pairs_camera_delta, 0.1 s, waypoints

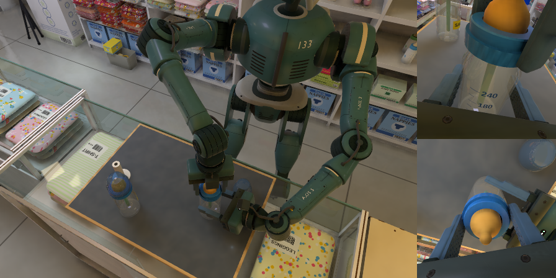R 5 136 756, 0 63 78, 99 -10 8, 61. L 1 177 809, -84 -22 49, 49 -67 55, 62. Base. Camera 817, 0 -63 -77

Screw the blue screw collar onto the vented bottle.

R: position x=+1 y=+2 z=+2 rotation rx=+0.2 ry=+24.2 rz=+29.2 grip=-10 | L: position x=-1 y=-1 z=+0 rotation rx=-0.8 ry=-0.1 rz=+0.1 grip=-10 | base forward=+0 left=-1 turn_left=+0.0
